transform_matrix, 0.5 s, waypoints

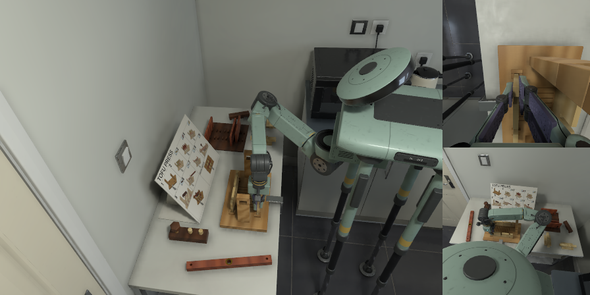R 465 223 88, 1 1 -100, 98 18 1, 9. Base. Camera 259 1048 1227, 28 -67 -69, -94 -33 -7
matrix: -0.179 0.984 0.008 0.465 0.984 0.179 0.013 0.223 0.012 0.010 -1.000 0.088; gripper: 0.009
base: 0.000 0.000 0.000

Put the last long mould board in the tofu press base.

matrix: -0.179 0.984 0.000 0.468 0.984 0.179 0.003 0.225 0.003 0.001 -1.000 0.083; gripper: 0.000
